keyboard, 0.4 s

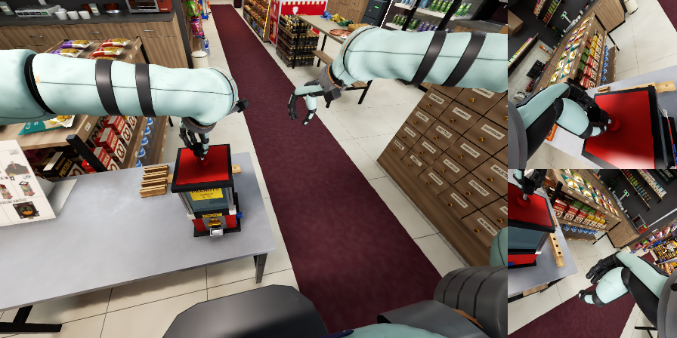R 128 289 437, 0 100 0, -66 0 75, 22, tips 13 22 104, 18 57 105, 4 57 105. L -136 322 352, 0 100 0, 79 0 -62, 24, tips 13 -19 104, 18 -56 105, 3 -56 105. Base. Head -12 45. Camera 672, 1 75 66, 100 -1 0

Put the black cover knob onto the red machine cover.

L> d1 f8 x15
